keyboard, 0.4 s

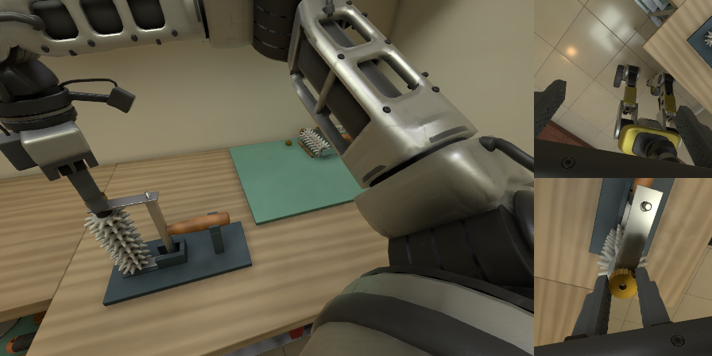R -259 215 238, 0 100 0, 71 0 -70, 26. L -396 -30 -27, 0 100 0, 70 0 72, 110. Base. Head -46 37. Camera 1270, 0 60 80, 100 0 0

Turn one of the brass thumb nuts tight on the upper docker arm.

R> z11
